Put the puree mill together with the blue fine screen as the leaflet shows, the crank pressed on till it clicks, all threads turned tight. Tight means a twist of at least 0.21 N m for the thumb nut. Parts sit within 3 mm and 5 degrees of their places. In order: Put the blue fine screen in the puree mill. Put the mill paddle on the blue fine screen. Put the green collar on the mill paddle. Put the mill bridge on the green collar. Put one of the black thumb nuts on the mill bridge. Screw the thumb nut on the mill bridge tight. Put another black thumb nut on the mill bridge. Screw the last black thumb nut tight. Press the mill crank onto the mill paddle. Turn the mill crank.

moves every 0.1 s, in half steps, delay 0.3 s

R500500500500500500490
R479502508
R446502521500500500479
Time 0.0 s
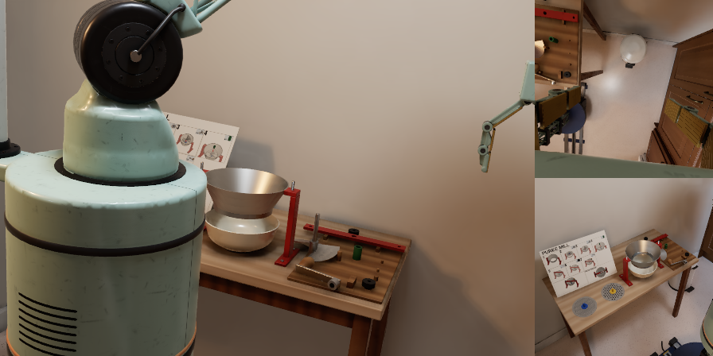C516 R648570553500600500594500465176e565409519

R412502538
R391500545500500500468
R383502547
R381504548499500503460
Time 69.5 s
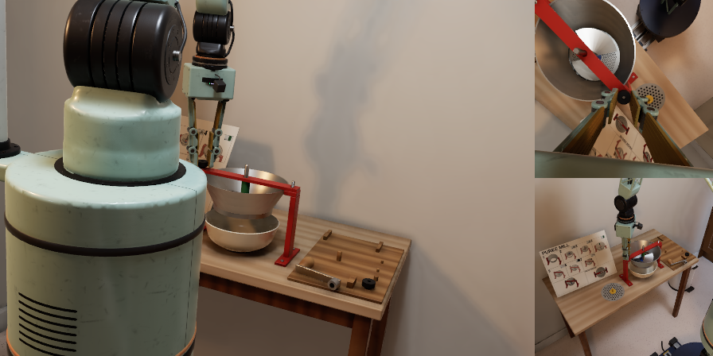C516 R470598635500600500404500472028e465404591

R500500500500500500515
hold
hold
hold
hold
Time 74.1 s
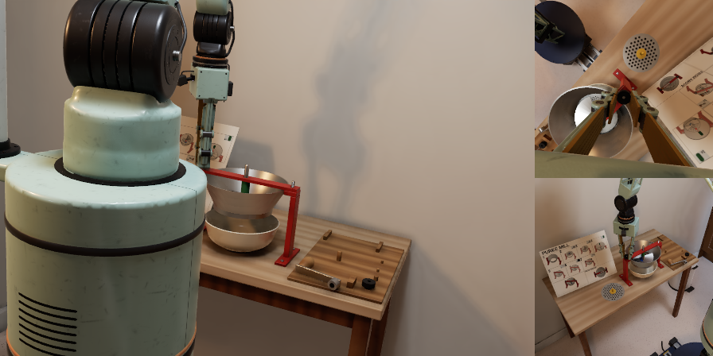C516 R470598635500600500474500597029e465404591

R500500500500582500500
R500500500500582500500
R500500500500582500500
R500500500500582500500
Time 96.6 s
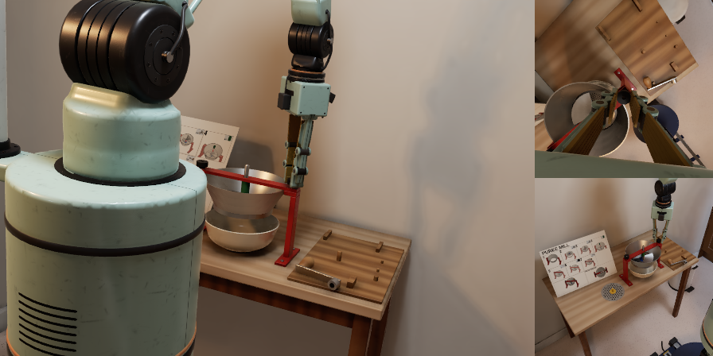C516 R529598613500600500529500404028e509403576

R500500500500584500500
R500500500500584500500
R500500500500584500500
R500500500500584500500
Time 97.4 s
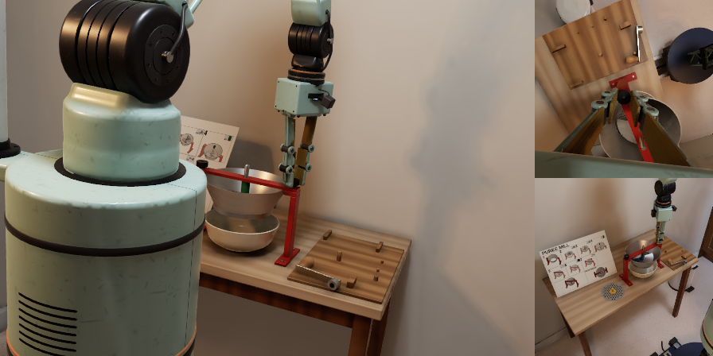C516 R529598613500600500419500441028e509403576

R500500500500564500500
R500500500500538500500
R500500500500514500500
hold
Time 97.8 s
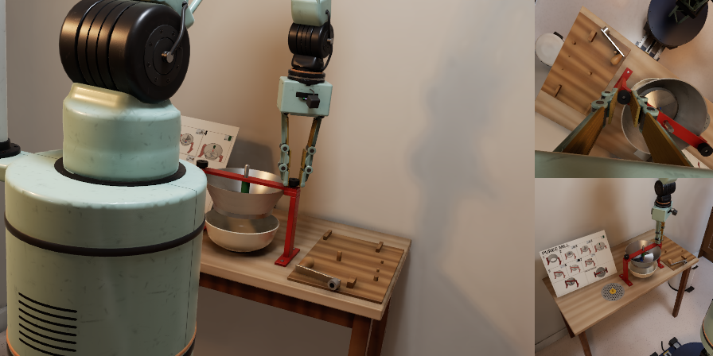C516 R529598613500600500400500497028e509403576

hold
R500500500500500500515
hold
hold
hold
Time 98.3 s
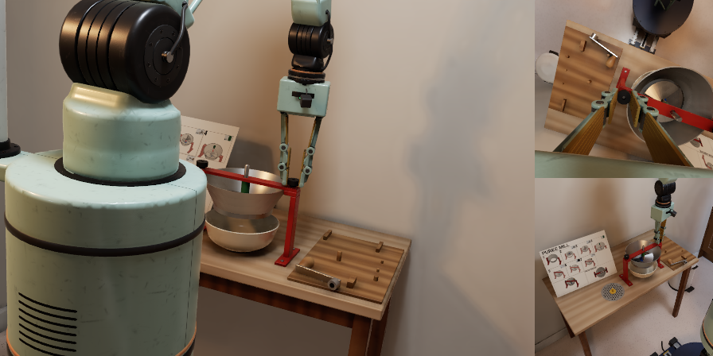C516 R529598613500600500401500514028e509403576

hold
hold
R500500500500496500500
R500500500500468500500
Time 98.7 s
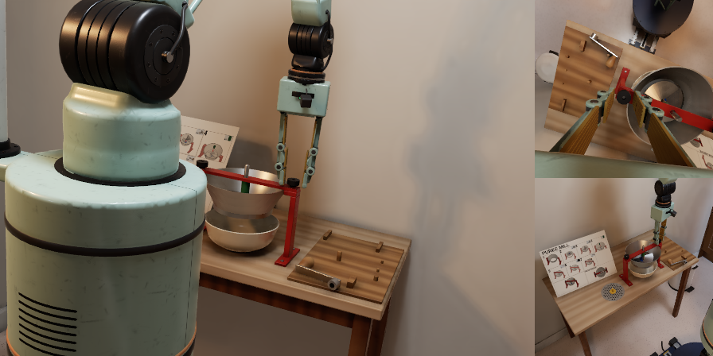C516 R529598613500600500401500514044e509403576

R500500500500436500500
R500500500500420500500
R500500500500416500500
R500500500500416500500
R500500500500416500500
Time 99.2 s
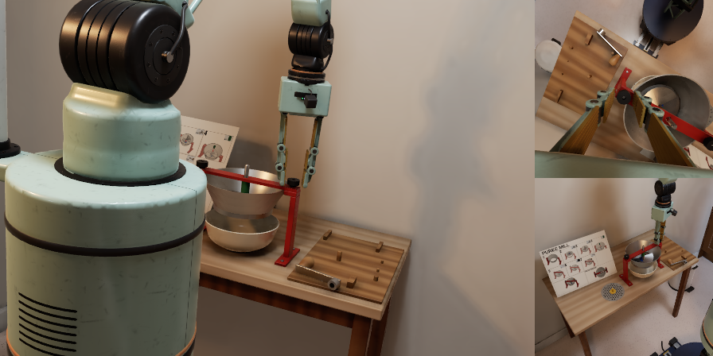C516 R529598613500600500400500491044e509403576

R500500500500416500500
R500500500500418500500
R500500500500418500500
R500500500500416500500
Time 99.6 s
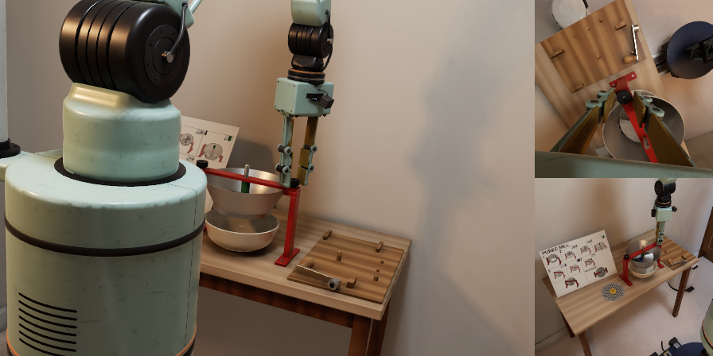C516 R529598613500600500424500435044e509403576

R502500499500416500500
R502500499500416500500
R500500500500416500500
R498500501500416500500
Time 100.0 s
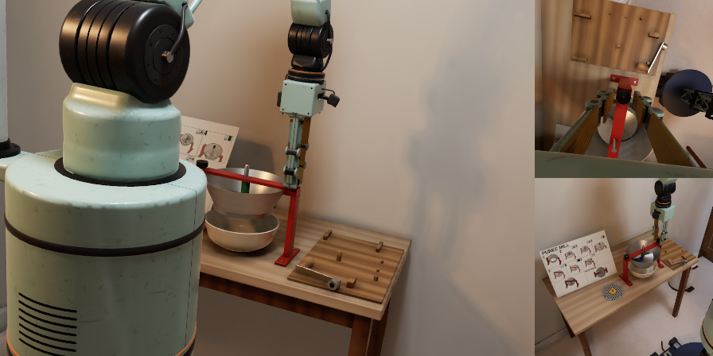C516 R529598613500600500476500403044e509403576

R500500500500418500500
R500500500500416500500
R500500500500416500500
R500500500500416500500
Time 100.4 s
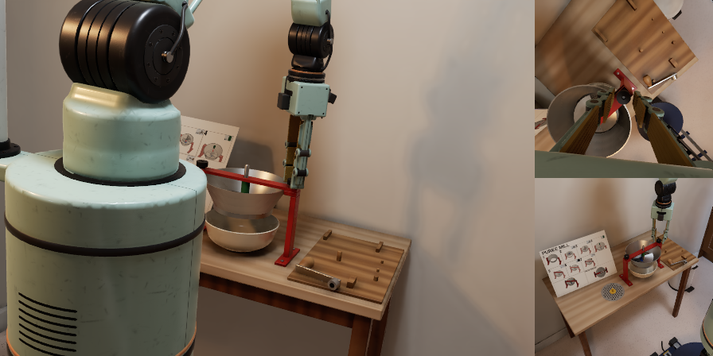C516 R529598613500600500537500407044e509403576

R500500500500418500500
R500500500500418500500
R500500500500416500500
R500500500500416500500
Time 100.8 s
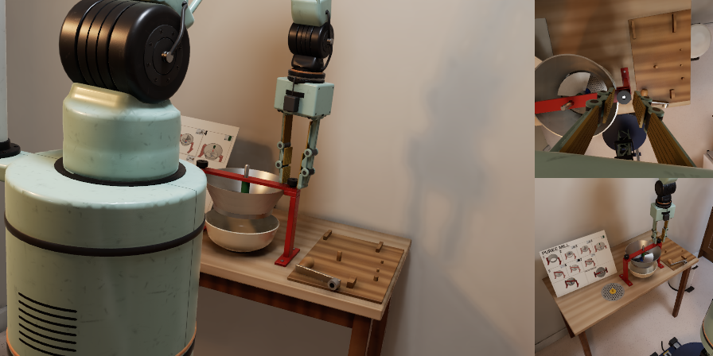C516 R529598613500600500584500446044e509403576

R500500500500416500500
R500500500500416500500
R500500500500416500500
R500500500500418500500
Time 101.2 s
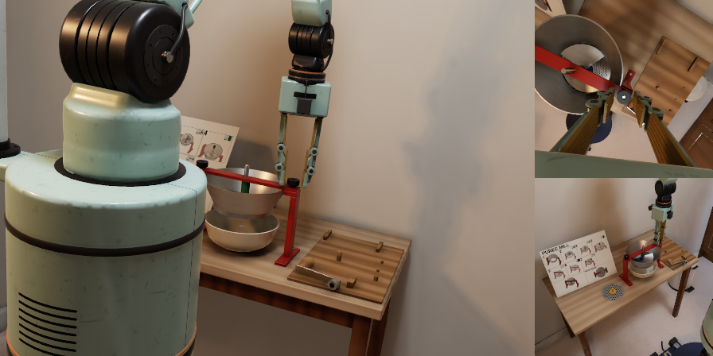C516 R529598613500600500600500504044e509403576

R500500500500418500500
R500500500500416500500
R500500500500416500500
R500500500502426499500
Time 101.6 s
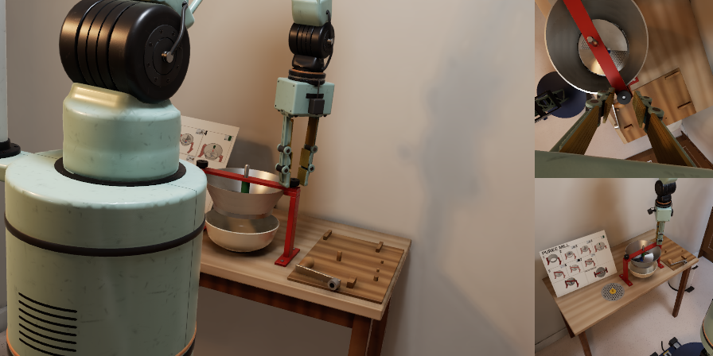C516 R529598613500600500579500561044e509403576

R500500500502438499460
R500500500500462500460
R500500500500484500460
R500500500500498500468
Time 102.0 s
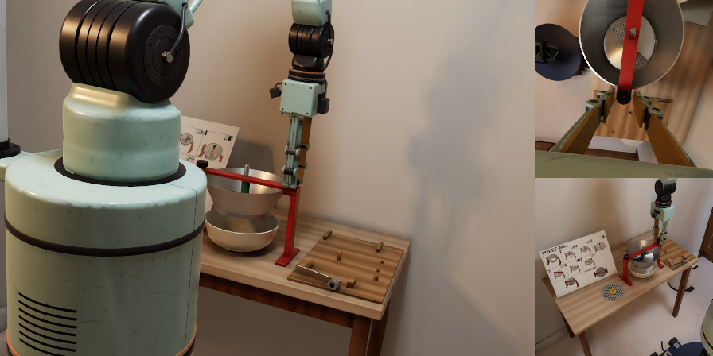C516 R529598613500600500531500595044e509403576

hold
hold
R502500499500504500500
R502500499500532500500
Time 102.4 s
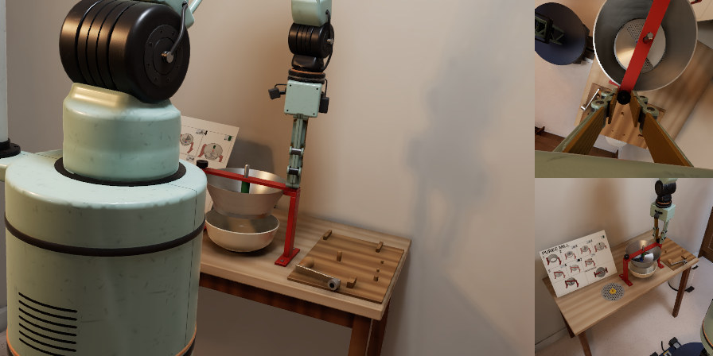C516 R529598613500600500513500599029e509403576

R500500500500564500500
R500500500500582500500
R500500500500584500500
R502500499500584500500
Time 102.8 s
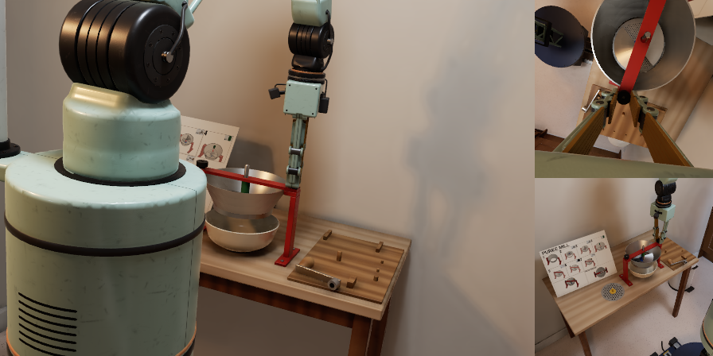C516 R529598613500600500522500598028e509403576

R502500499500584500500
R502500499500584500500
R500500500500584500500
R500500500500584500500
